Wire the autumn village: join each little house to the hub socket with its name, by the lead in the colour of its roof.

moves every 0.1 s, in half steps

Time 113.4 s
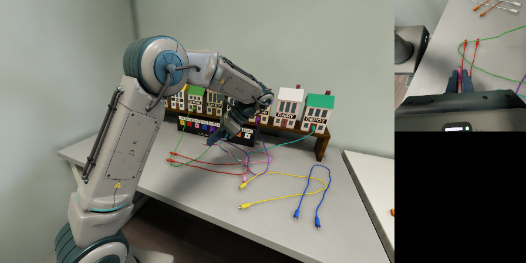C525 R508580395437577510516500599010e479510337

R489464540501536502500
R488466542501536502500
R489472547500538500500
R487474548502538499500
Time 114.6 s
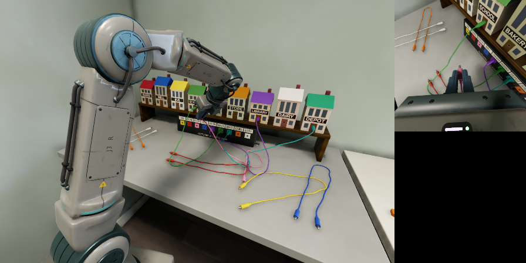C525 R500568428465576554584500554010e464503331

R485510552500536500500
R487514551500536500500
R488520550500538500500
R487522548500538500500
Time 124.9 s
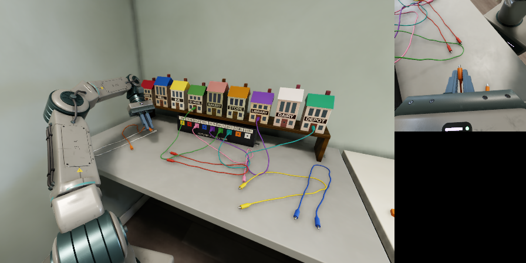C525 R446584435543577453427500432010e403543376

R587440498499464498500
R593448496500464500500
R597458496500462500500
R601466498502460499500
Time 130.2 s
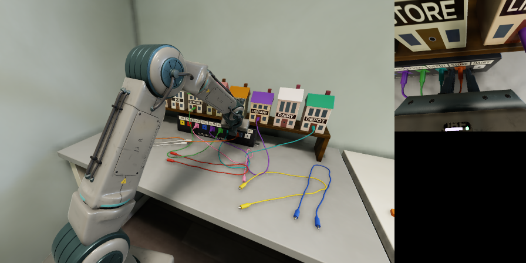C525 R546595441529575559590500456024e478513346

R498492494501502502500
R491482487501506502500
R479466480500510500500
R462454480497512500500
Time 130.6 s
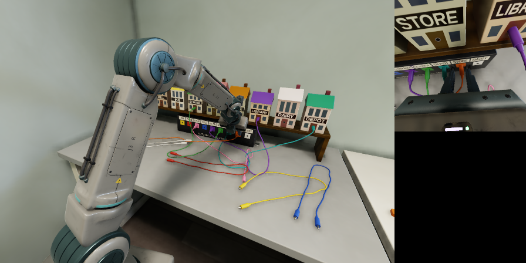C525 R543590438532575558587500451024e473510344

R445446480498514501500
R424446485500516500500
R410452490500518500493
R402460495500518500500
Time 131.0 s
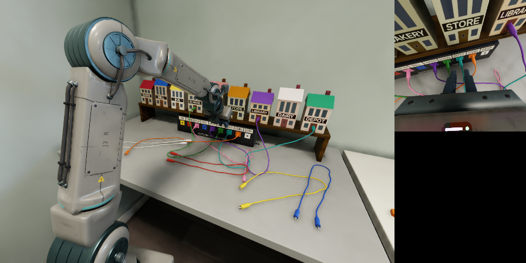C525 R526579435538575553581501441017e457504337

R401472498498520501500
R397482503498524501500
R394490505500526500500
R394498508500526500500
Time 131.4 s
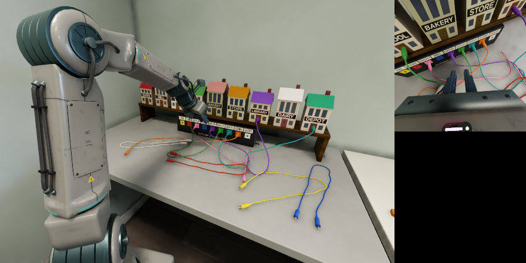C525 R504575435547576546570501428017e445502332

R396508509500526500500
R400516511498528501500
R407524514498530501500
R417534517500532500500
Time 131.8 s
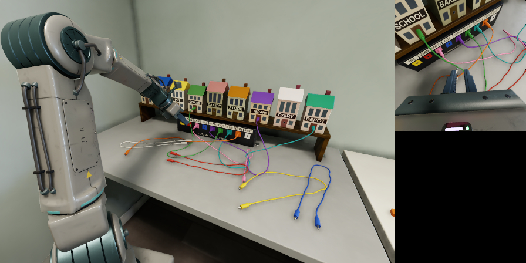C525 R483579437555576534553500415017e436503335

R434544517501534502500
R455554516501536502500e440536564
R481558515498536501500e444542570
R504556512498538501500
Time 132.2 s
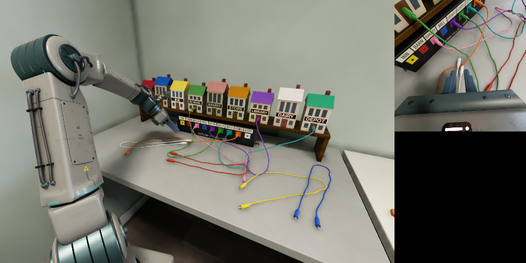C525 R475591441562577518528500404017e424511349

R517546507501534502500
R519534503501528502500
R513518501500518500500
R507508500500508500500
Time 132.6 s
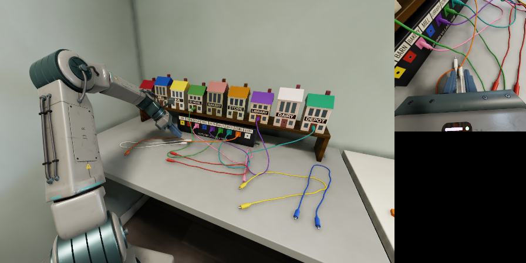C525 R478598442564577506510500400017e421518359

hold
hold
hold
R510512500500502500500
R520526501500504500500
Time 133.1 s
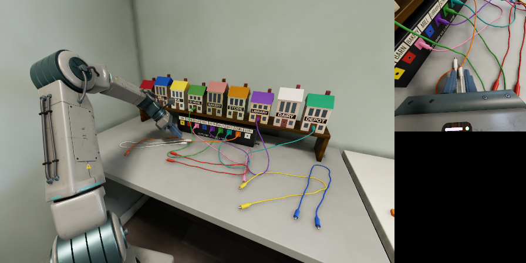C525 R479598441564577506509500400017e421518360

R520534501500506500500
R513536501
R506530501
R503522500
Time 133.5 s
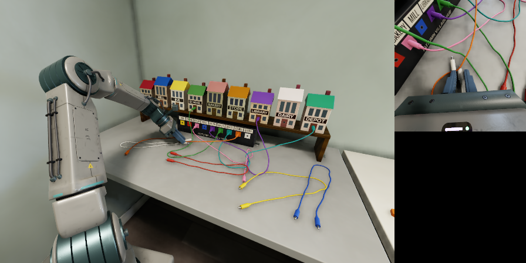C525 R482605442564577504506500400017e420521364

R502512499
hold
hold
R500500500498500501483
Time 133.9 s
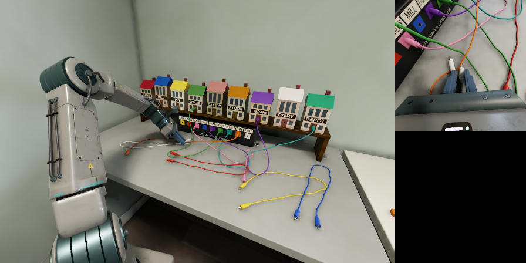C525 R482607442564577504506501400017e420522365

hold
hold
hold
hold
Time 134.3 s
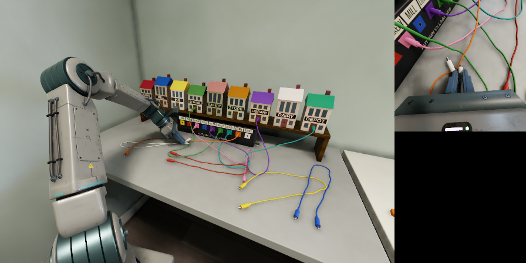C525 R482607442564577504506500400010e420522365

hold
R489492495500496500500
R479478490500490500500
R476456483500484500500
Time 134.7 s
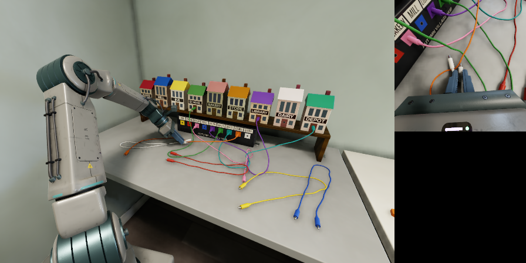C525 R480605441563577506510500400010e420520362

R483436483500478500500
R505420482500476500500
R529410485500476500500
R552414488500476500500
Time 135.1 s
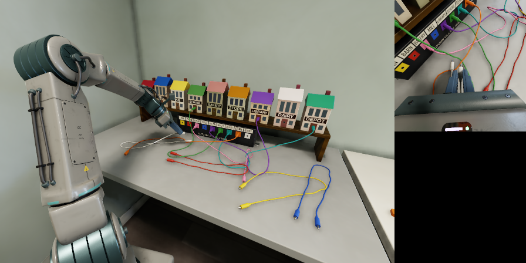C525 R481588437561577517527500404010e426510348

R568422489500476500500
R579436491500476500500
R588444490500476500500
R594456491500476500500
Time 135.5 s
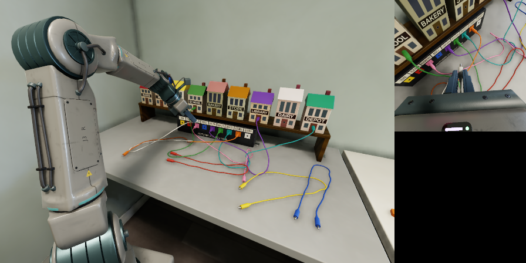C525 R495575435558577527542500409010e438504338

R596466491502476499500
R598480490502474499500
R601490488500474500500
R604504488499476498500
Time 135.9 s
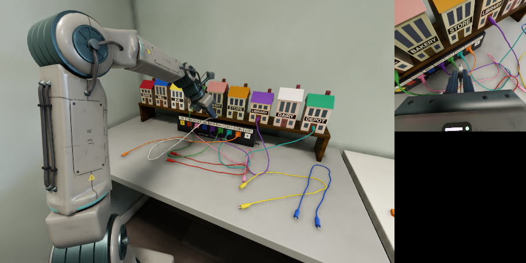C525 R519568433551577539560501420010e447503336

R601518488499476498500
R596532487500474500500
R592546485500474500500
R581560487502474499500
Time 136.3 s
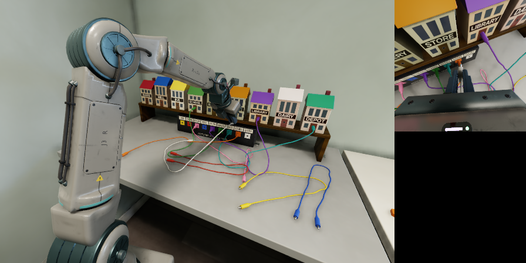C525 R540575430543577547574500432010e458505340

R570570488502474499500
R551570489500476500500
R534564493500476500500
R518548497499476498500
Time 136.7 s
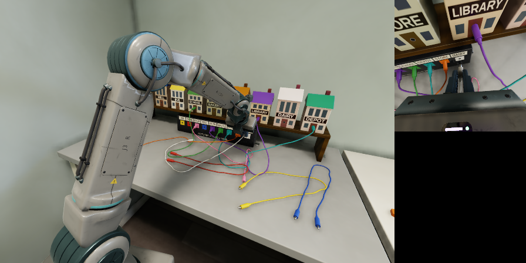C525 R552590428534576555585501447010e473509341

R507532500500478500500
R501514502500486500500
hold
hold
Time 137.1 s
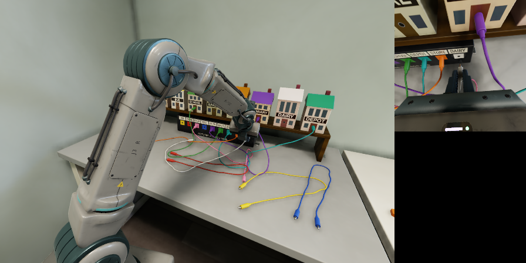C525 R553594428528576558590500456010e479511340

hold
R505500514500496500500
R510500525500494500500
R513502525500496500500
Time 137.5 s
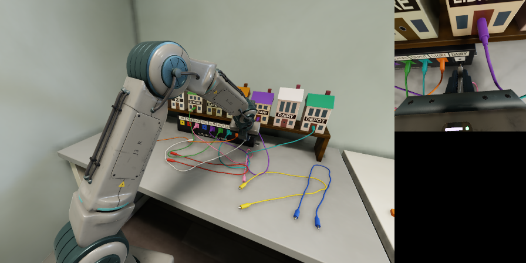C525 R554594431527577558591500458010e481512341

R508500519
R507498517
R507500517
R509500520502500499500
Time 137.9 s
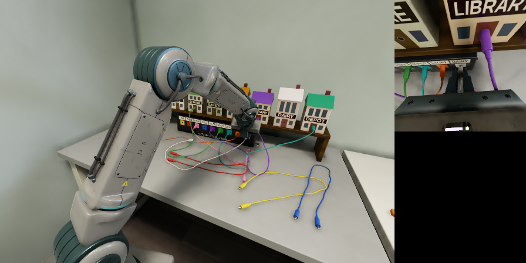C525 R555594434526577558591500459010e482514344

R513500525503500498500
R509500520
R507500520
hold
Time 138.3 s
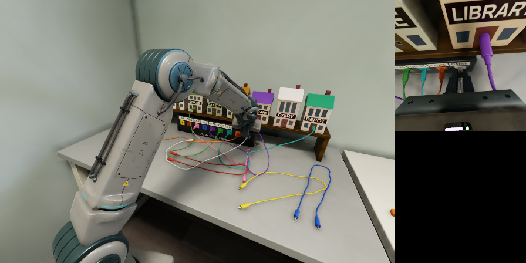C525 R556594435526577558591500459010e483515345

hold
hold
R501500509
R497500500503500498500
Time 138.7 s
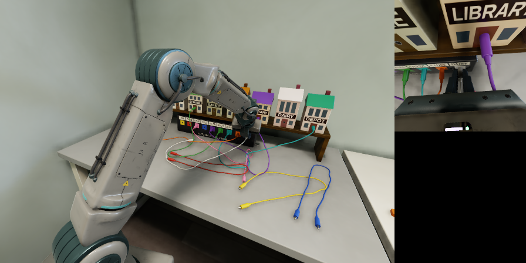C525 R556594435526577558591500459010e482514345

R496500498
hold
R497500500
hold
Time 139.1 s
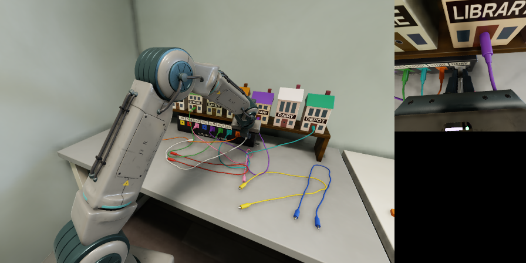C525 R556594435527576559591500458010e482514344

R499500498501500502514
hold
hold
hold
R499498498
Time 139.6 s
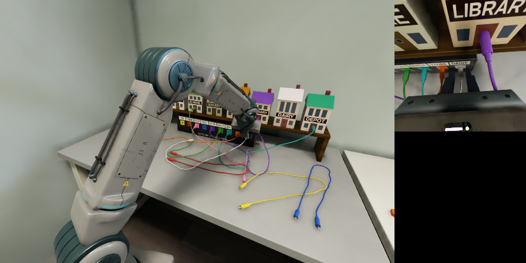C525 R556594435527576559591500458024e482514344

R494488492500504500500
R485474486500508500500
R470458482500510500500
R453450482498512501500
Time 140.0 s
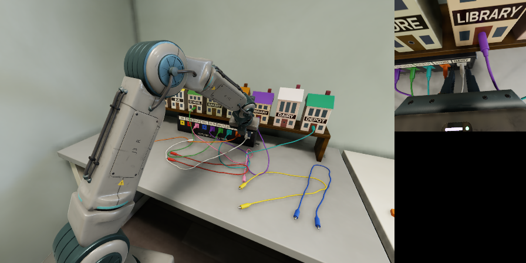C525 R553589432530576558589500454024e477511342

R433446484498514501500
R414450489500514500496
R405458493499516498500
R400468496500518500500
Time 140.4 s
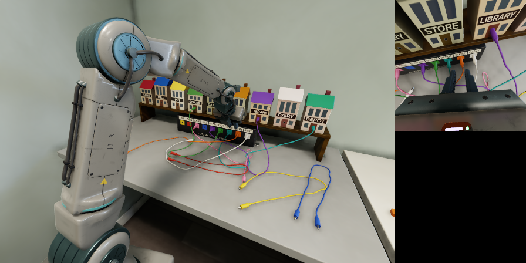C525 R535578429536576554583500445020e460504335

R396480502500520500500
R397486503500522500500
R396494509498524501500
R396502512498526501500
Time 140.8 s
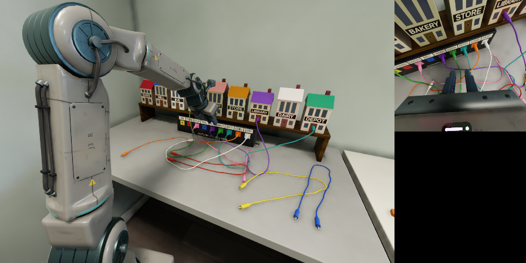C525 R513575430543577547574500432020e449501328

R396510519500526500500
R400516524500528500500
R404526530500530500500
R411536537501530502500
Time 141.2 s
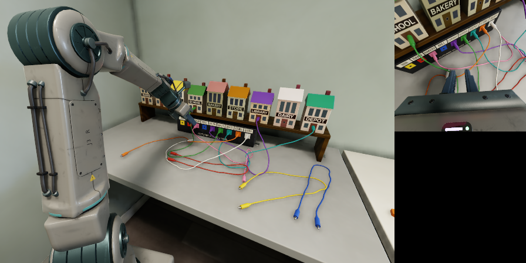C525 R491579435552577537558500419020e442502333

R431552548501532502500
R457566554500534500500
R489568547500534500500
R513558532500534500500
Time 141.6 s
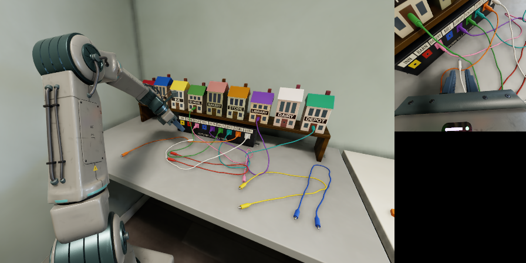C525 R481591445560577523536500407020e433511352

R524540517500530500500
R518528509500522500500
R510512500501512502500
hold
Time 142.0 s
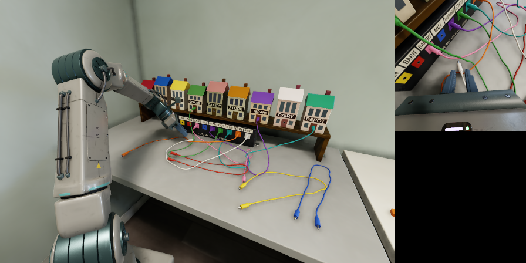C525 R485598448563577512519500402020e431517362

hold
hold
R517512503500494500500
R533524506500490500500
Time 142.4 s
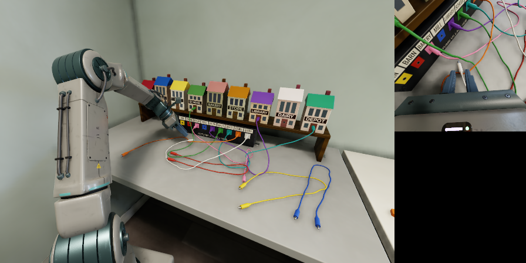C525 R486599448562577514521500402020e431517362

R533530506500490500500
R521530505502492499500
R508528501
R503522500
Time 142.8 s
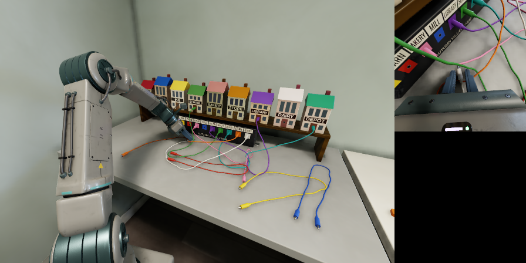C525 R491605449562577517526501404020e433518365

R500510500
hold
hold
R500500500500500500480
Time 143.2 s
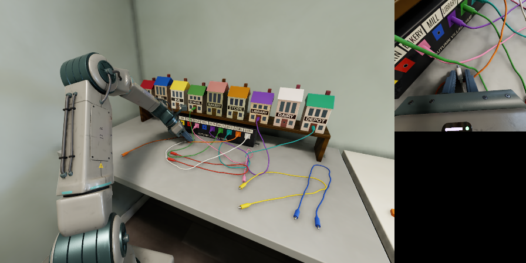C525 R491607449562577517526501404020e432519365

hold
hold
hold
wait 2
R489494491500496500500
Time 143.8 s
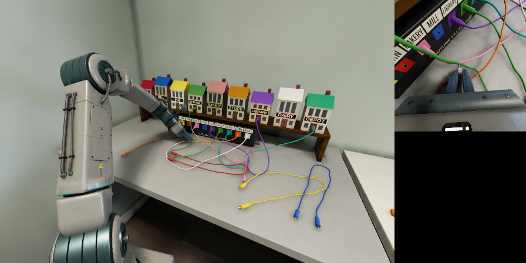C525 R491607449562577517526501404010e432519365

R477484482500490500500
R468464471499486498500
R470450465499486498500
R487430460500484500500
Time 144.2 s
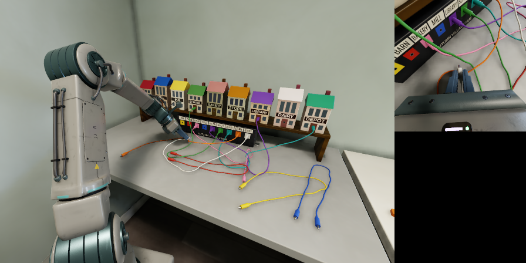C525 R485600443561576523535500406010e432512355

R510416459500484500500
R538414464500484500500
R558420472499484498500
R575430475500484497500
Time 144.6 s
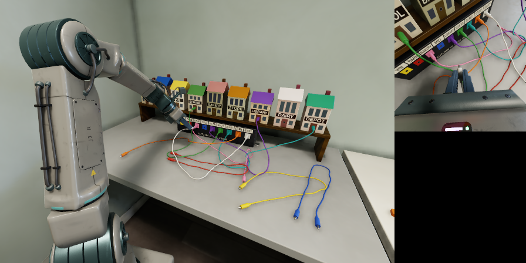C525 R492582436557576530547500412010e440504338

R582438477502484499500
R587446478500484500500
R591452480502484499500
R593458479502484499500
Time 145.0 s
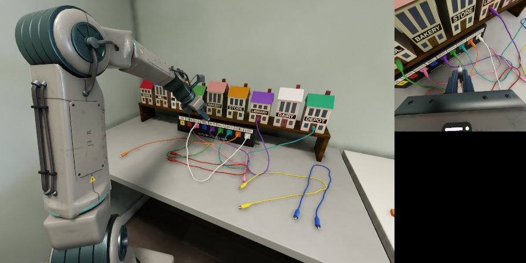C525 R510570431554575538557501418010e447501330

R596464477500484497500
R598470476500484497500
R599474477502484499500
R600480476502484499500
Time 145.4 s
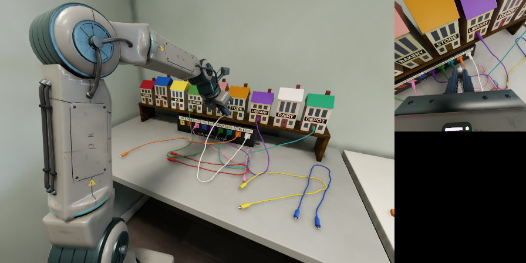C525 R532563426549574545566501425010e452501329

R599488475499482498500
R600494472499482498500
R600498472502484499500
R600504472502484499500
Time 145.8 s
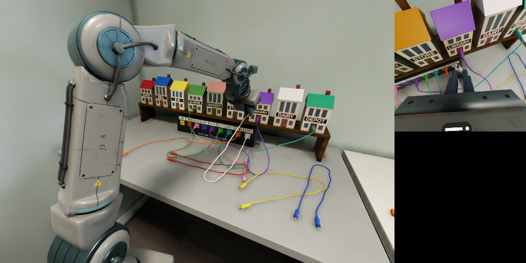C525 R554561420544574551575501434010e462504333

R600512472500482497500
R598522473502482499500
R595528475502484499500
R582530484502484499500
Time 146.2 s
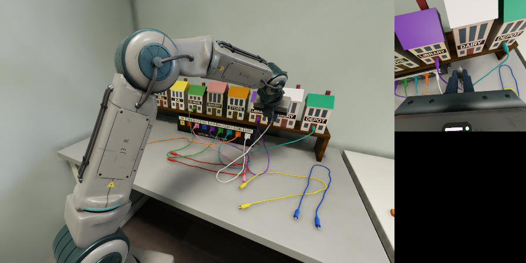C525 R575565414538573557583500444010e478509337

R563532495502482499500
R539524507502482499500
R522516511500486497500
R508506509499492498500
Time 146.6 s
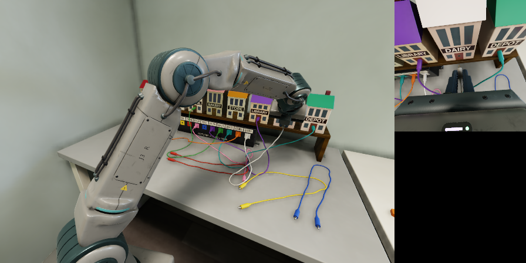C525 R585570415531572561589500455010e489515339

R502502503500496500500
hold
hold
R505500514
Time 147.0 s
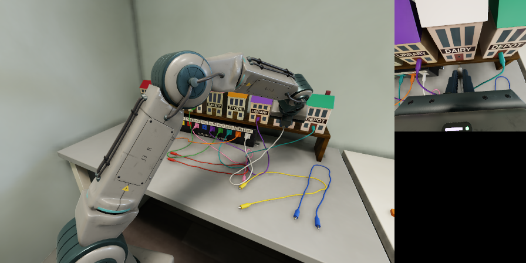C525 R585571415530572562590500456010e490516339

R511500526498502501500
R514502527
R511500519
R506498515502500499500
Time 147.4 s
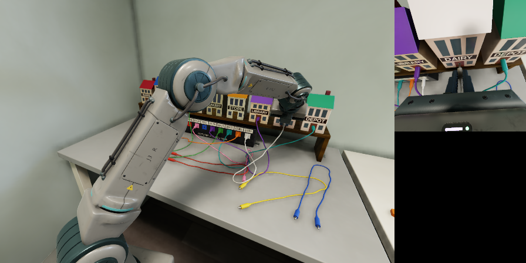C525 R588571420530573561590500455010e493519342

R505500518
R507498524502500499500
R508500529503500498500
R506502525
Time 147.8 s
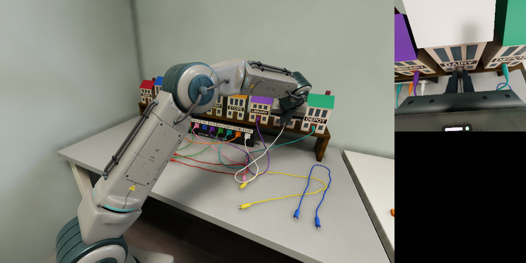C525 R589571422531573561589500455010e495521344

R505502521
R505502521
hold
R504502519
R501500509504498499500
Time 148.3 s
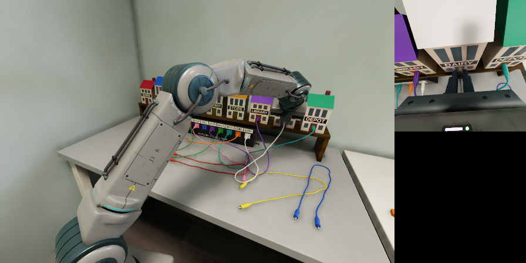C525 R589571423531574560589500455010e494521345

R498500501
R497500500502498499500
R497500500
hold
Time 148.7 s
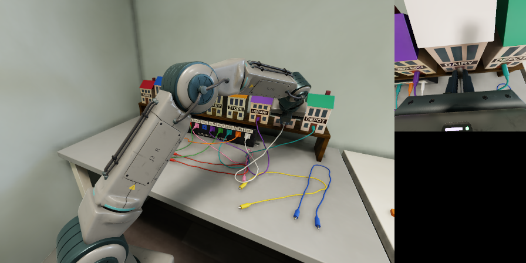C525 R589571423531573561590499455010e494520344

R497500500
R497500500501500502514
hold
hold
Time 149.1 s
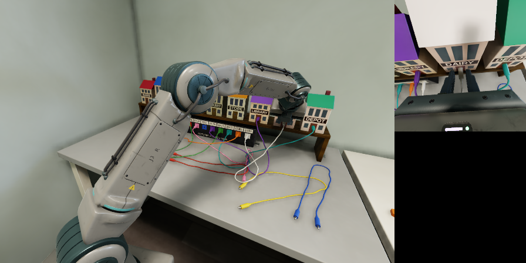C525 R589571422531573562589500455024e494520344

hold
R499498498500498500500
R492490491500494500500
R481480484500490500500
